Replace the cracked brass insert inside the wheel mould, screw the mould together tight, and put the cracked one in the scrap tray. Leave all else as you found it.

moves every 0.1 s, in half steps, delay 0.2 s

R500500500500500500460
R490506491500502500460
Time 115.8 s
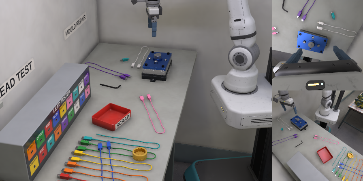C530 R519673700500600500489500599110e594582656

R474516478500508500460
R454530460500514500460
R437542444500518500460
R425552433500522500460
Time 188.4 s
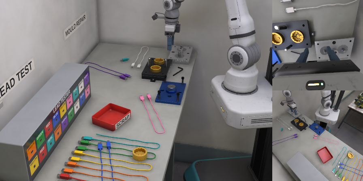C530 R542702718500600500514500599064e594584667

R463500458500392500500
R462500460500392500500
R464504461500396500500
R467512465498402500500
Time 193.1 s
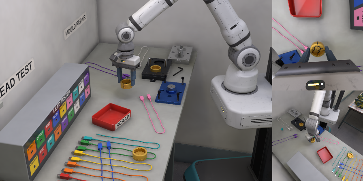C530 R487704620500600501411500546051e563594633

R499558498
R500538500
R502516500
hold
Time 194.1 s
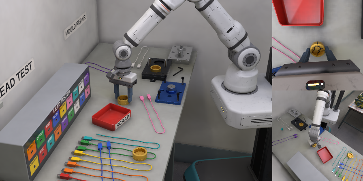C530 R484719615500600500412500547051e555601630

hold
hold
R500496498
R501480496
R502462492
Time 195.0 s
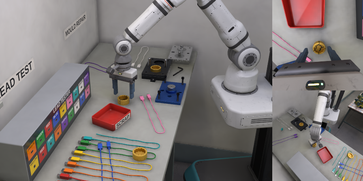C530 R485712612500600500412500548068e558599629

R522504382500510500500
R522506382500510500500
R524506380500510500500
R524504380500510500500
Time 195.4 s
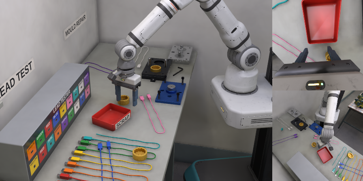C530 R489710591500600500416499554068e560599621

R524504380498510500500
R522506382498508500500
R522506382498508500500
R522506380500510500500
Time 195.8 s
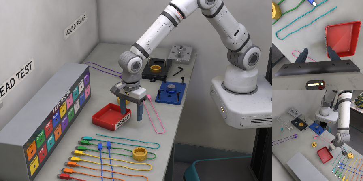C530 R494711566500600500420499559068e561603609

R524506380500510500500
R524506382500510500500
R521504392498508500500
R519504404498508500500
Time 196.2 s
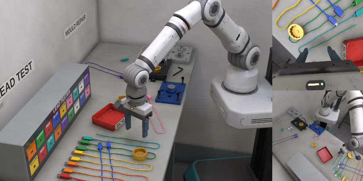C530 R499713541500600501424499565068e561609596

R513502429
R509502453500504500500
R504500476
hold
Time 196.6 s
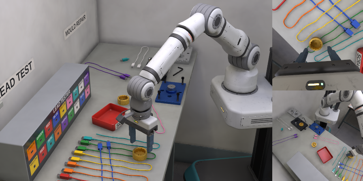C530 R503714523500600501427500568068e561618585

hold
hold
hold
R494512499
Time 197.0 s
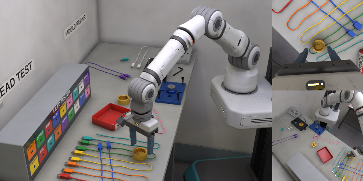C530 R503714521500600501428500569068e561619583

R486524497
R488530497
R496526499
R501514502
hold
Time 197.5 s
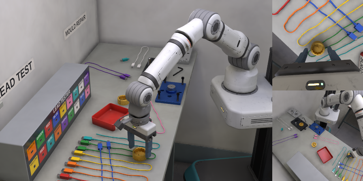C530 R501718521500600501428500569068e560622582

R500500500
hold
hold
hold
R500500500500500500472
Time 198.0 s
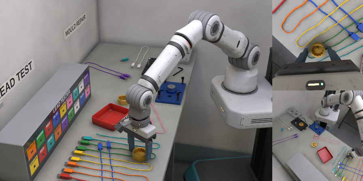C530 R501720521500600501428500569068e559623582

R500500498
hold
hold
hold
hold
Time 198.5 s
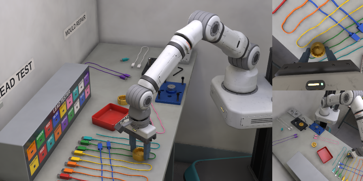C530 R501720520500600501428500569052e559623582

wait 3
R502500500
hold
hold
R501478502
R502456509
R504440526498498501500
R507444547498496501500
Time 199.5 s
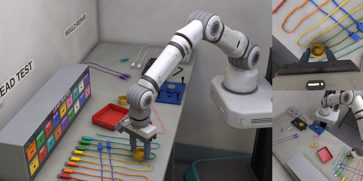C530 R501719521500600501428500569051e560622582

R512458581500492500500
R517474609502490499500
R519482626500490500500
R519484626500490500500
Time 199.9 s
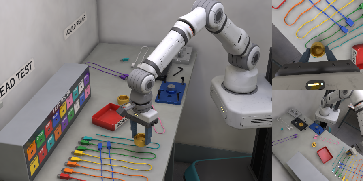C530 R503708530500600500425500567051e563612590

R521484626500490500500
R519486626502490499500
R519486628502490499500
R519486626502490500500
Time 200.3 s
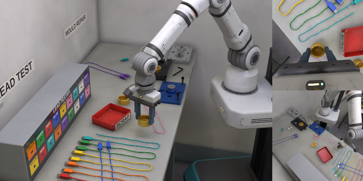C530 R507706556500600499421500561051e569598605

R519486626500490500500
R519484626500490500500
R519486628500490500500
R519486626502490500500
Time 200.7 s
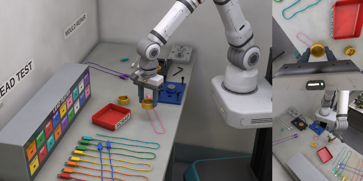C530 R510703583500600500416500555051e576590620

R519486626502490499500
R518486625502490499500
R517486627500490500500
R519484628500488500500
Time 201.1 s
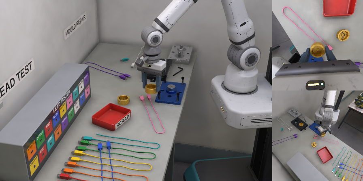C530 R515701609500600500413500549051e584585632

R519484628502488500500
R517486627502490500500
R517486627502490500500
R517486627500490500500
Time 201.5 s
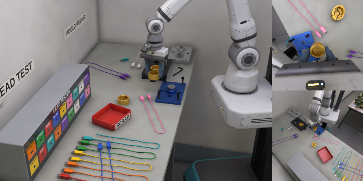C530 R518698635500600499409500542051e591582640

R517486627502490500500
R517486627502490499500
R517486627502490499500
R517486629500490500500
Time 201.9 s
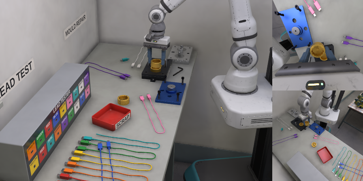C530 R522696658500600499407500536051e595581647

R517488627500490500500
R515494621502490500500
R511514593502492500500
R506536561
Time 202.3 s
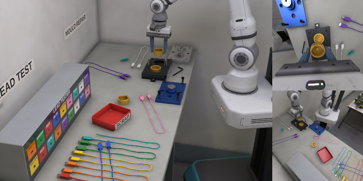C530 R526693687500600499404500528051e595582654

R501560531502498499500
R499574512
R500566502500498500500
R500546500
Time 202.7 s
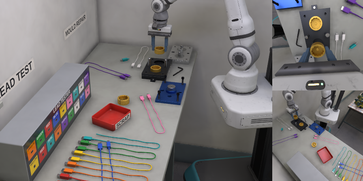C530 R528700702500600500403500525051e589584661

R500524500
hold
R500498500
hold
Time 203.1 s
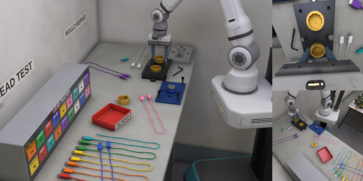C530 R528711702500600500403500524051e583587665

hold
hold
R500500500
R500504500
R500506500
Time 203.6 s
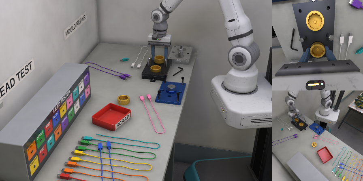C530 R528711702500600500403500524051e583587665

R500506500
R500506500
R500508500
R500508500
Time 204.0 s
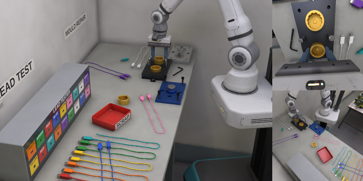C530 R528713702500600500403500524051e582588666

R500508500
hold
R500502500
hold
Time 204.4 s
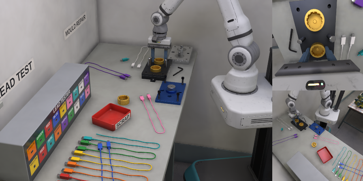C530 R528715702500600500403500524051e581588667

hold
R500502500500500500510
hold
hold
hold
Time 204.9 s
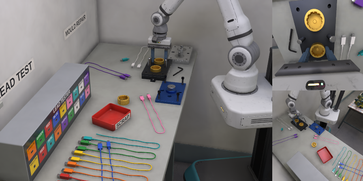C530 R528715702499600500403499524057e581588667

R502486500
R502464500500502500500
R505448503500512500500
R510446511500530500500
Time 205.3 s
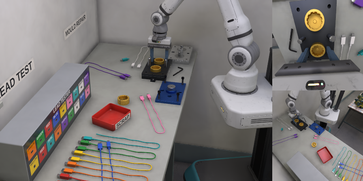C530 R528713702500600500403500524061e581588666

R518462521500556500500
R529484532500584500500
R538500540500604498500
R541506543500614498500
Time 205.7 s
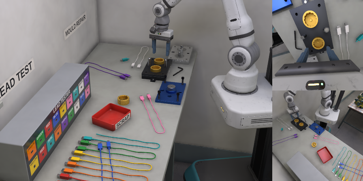C530 R531704705499600500414499551061e588585663

R539506542500616500500
R539506542500616500500
R539506542500614500500
R539506544500614498500
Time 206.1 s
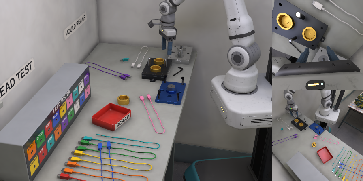C530 R539705714499600500477500597061e591585666

R539506542500616498500
R539506542500616500500
R541506543500614500500
R541506543500614500500
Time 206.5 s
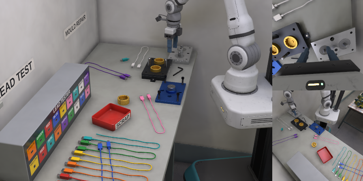C530 R547707723500600500557500582061e592586670

R537506542500612498500
R536506537500604498500
R529504532500586498500
R521502524500562500500
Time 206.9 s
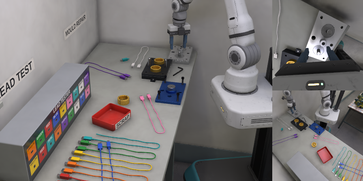C530 R555708731500600500599500516061e595586675

R511500513500536500500
R505500505500516500500
hold
hold
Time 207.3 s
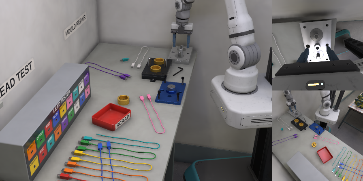C530 R559708736500600500597500477061e596587677

hold
hold
R500500498
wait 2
R498500500
hold
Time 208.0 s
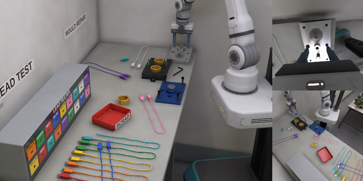C530 R559708735500600500597500476061e596587677

hold
R500500500500500500477
hold
hold
hold
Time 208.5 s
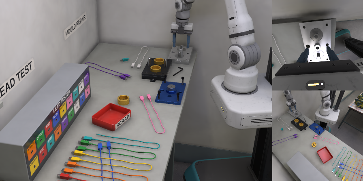C530 R559708735500600500597500476061e596587677

hold
hold
hold
hold
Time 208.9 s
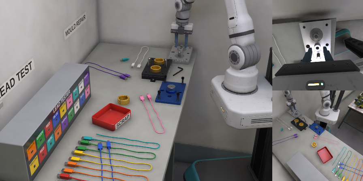C530 R559708735500600500597500476038e596587677

R500516500
R500534502
R500540502
R500530500
R502516499
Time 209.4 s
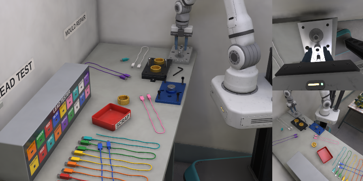C530 R559713736500600499597500476038e595588679

hold
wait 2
R498500500500500500477
hold
hold
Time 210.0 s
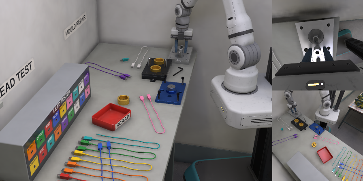C530 R559716736500600500597500476038e593590682

hold
hold
hold
hold
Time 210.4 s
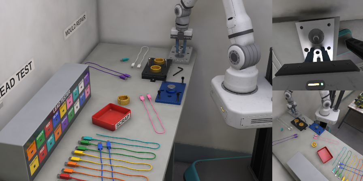C530 R559716736500600500597500476026e593590682

hold
R500496500
R500490500
R500486500
R500482500
R500478502502500500500
R500476502
R500474500
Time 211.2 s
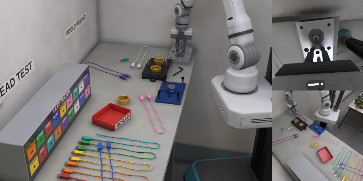C530 R559715735500600499597500476026e593590681

R500464500
R500460500
R500458498
R497458493
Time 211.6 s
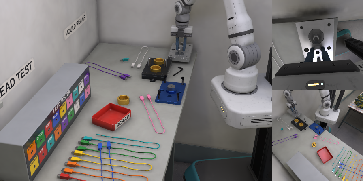C530 R559711736500600500597500476026e595588679

R493456488
R483456477
R475460467
R459464447
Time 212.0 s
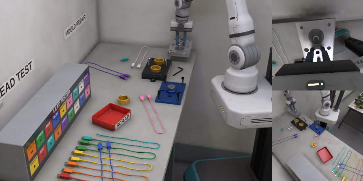C530 R558704735500600500597500476026e597586674

R449468430
R441470418
R437470417500500500500
R435470417500502500500
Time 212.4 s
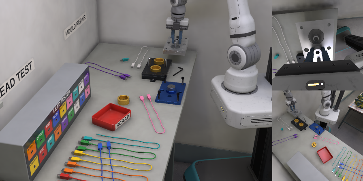C530 R550698724500600500597500476026e598583667

R436470415
R438470415
R440472422
R452480435
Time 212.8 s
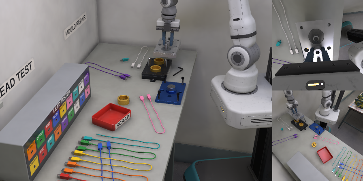C530 R539694709500600500597500475026e597582659

R462492452
R476506470
R487516485
R496516493
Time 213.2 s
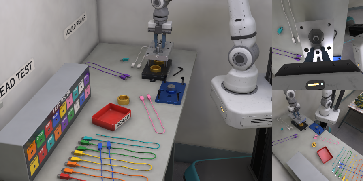C530 R527691693500600500597500475026e595582655

R500510498
R500502500
R502496500
hold
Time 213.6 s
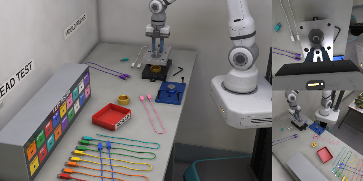C530 R525696691500600500597500476026e592583656

hold
hold
hold
R502490500
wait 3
R502494499
R502498499
R502502499
